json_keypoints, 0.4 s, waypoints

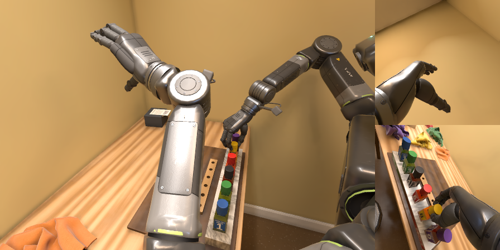R 436 -48 141, 0 -1 -100, 52 85 -1, 22, tips 16 28 124, 23 64 125, 6 65 125, -10 43 56, -22 42 51. L 603 274 488, 94 0 -34, -34 0 -94, 96, tips 15 12 123, 21 -106 124, 4 -106 125, -13 -107 122, -28 -104 102. Camera 199 527 574, 55 -68 -49, -78 -62 -2
{"right": {"points": [435.3, -46.1, 260.9, 424.7, -65.5, 141.1, 446.5, -29.6, 140.7], "thumb": [15.5, 27.6, 124.2], "index": [23.5, 64.2, 125.1], "middle": [5.9, 65.2, 124.6], "ring": [-10.3, 43.1, 56.2], "little": [-21.8, 41.7, 51.0]}, "left": {"points": [490.4, 273.5, 529.0, 583.5, 273.8, 433.7, 623.0, 273.7, 542.8], "thumb": [15.1, 12.0, 123.1], "index": [21.1, -105.7, 124.2], "middle": [4.0, -106.2, 125.3], "ring": [-12.5, -106.9, 121.6], "little": [-28.1, -104.4, 102.2]}}

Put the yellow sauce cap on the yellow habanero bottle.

{"right": {"points": [436.1, -45.5, 258.8, 423.8, -52.9, 138.9, 448.0, -40.9, 138.7], "thumb": [16.9, 41.5, 120.2], "index": [22.7, 57.3, 123.3], "middle": [5.5, 58.4, 122.0], "ring": [-10.5, 43.4, 56.0], "little": [-21.1, 40.8, 51.8]}, "left": {"points": [490.8, 275.0, 528.3, 583.9, 275.2, 432.9, 623.4, 275.2, 541.9]}}
